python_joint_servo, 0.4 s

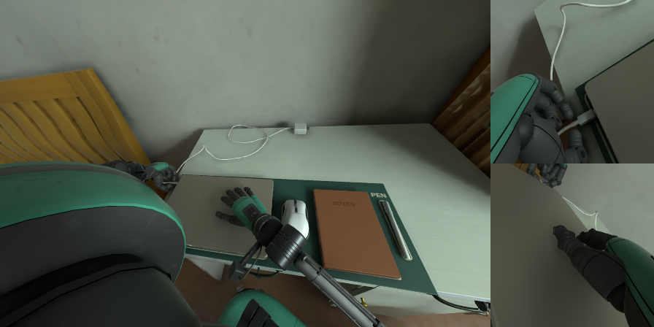R joints 41 6 -78 105 16 -44 14, 301 269 741, 13 39 -91, 25 88 41, 24, tips 68 88 86, 31 123 114, 5 132 120, -20 123 115, -44 104 100. L joints -29 18 64 119 57 -71 -8, 248 572 749, 4 -8 -100, -88 -48 1, 6, tips 18 -32 107, 18 -62 108, 7 -43 74, -10 -40 66, -21 -39 60. Torso joints 169. Base. Head 39 35. Camera 162 54 1213, 49 52 -70, 62 -77 -14
right.servo_j([0.720, 0.106, -1.367, 1.835, 0.274, -0.762, 0.253])
right.gripper.move(0.024)
right.move_thumb(0.068, 0.088, 0.086)
right.move_index(0.031, 0.123, 0.114)
right.move_middle(0.005, 0.132, 0.120)
right.move_ring(-0.020, 0.123, 0.115)
right.move_little(-0.044, 0.104, 0.100)
left.servo_j([-0.504, 0.319, 1.120, 2.085, 0.997, -1.236, -0.141])
left.gripper.move(0.006)
left.move_thumb(0.018, -0.032, 0.107)
left.move_index(0.018, -0.062, 0.108)
left.move_middle(0.007, -0.043, 0.074)
left.move_ring(-0.010, -0.040, 0.066)
left.move_little(-0.021, -0.039, 0.060)
torso.move(0.169)
base.move(0.000, 0.000, 0.000)
head.move(0.684, 0.618)

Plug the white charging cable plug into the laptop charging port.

right.servo_j([0.744, 0.078, -1.382, 1.783, 0.318, -0.832, 0.245])
right.gripper.move(0.009)
right.move_thumb(0.069, 0.088, 0.086)
right.move_index(0.031, 0.117, 0.117)
right.move_middle(0.007, 0.098, 0.132)
right.move_ring(-0.019, 0.120, 0.116)
left.servo_j([-0.502, 0.323, 1.120, 2.079, 0.998, -1.237, -0.142])
left.gripper.move(0.000)
left.move_thumb(0.018, -0.037, 0.107)
left.move_index(0.019, -0.055, 0.108)
